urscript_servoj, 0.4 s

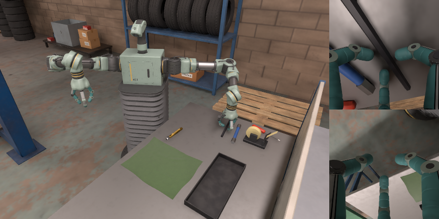R joints 108 45 -84 102 -122 133 101, 464 -234 268, 0 0 -100, 0 100 0, 43, tips 0 -30 147, 26 15 146, -26 15 147. L joints 93 103 -110 106 -121 88 -133, 254 591 4, 0 0 -100, -36 -93 0, 38, tips 0 27 133, 23 -13 132, -23 -13 132. Torso joints 309. Base. Camera 1394 345 854, -83 -12 -54, -14 99 -1
servoj([1.8859, 0.7808, -1.4611, 1.7861, -2.1322, 2.3283, 1.7694]) # right
rq_move(178) # right
set_thumb([0.000, -0.030, 0.147]) # right
set_index([0.026, 0.015, 0.146]) # right
set_middle([-0.026, 0.015, 0.147]) # right
servoj([1.6306, 1.8056, -1.9187, 1.8567, -2.1195, 1.5435, -2.3296]) # left
rq_move(187) # left
set_thumb([0.000, 0.027, 0.133]) # left
set_index([0.023, -0.013, 0.132]) # left
set_middle([-0.023, -0.013, 0.132]) # left
set_torso([0.309])
set_base([0.000, 0.000, 0.0000])

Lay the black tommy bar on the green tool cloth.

rq_move(176) # right
set_index([0.026, 0.015, 0.147]) # right
servoj([1.6277, 1.8000, -1.9395, 1.8501, -2.1121, 1.5132, -2.3167]) # left
rq_move(186) # left
set_thumb([0.000, 0.028, 0.133]) # left
set_index([0.024, -0.013, 0.133]) # left
set_middle([-0.024, -0.013, 0.133]) # left
set_base([0.000, 0.000, -0.0001])
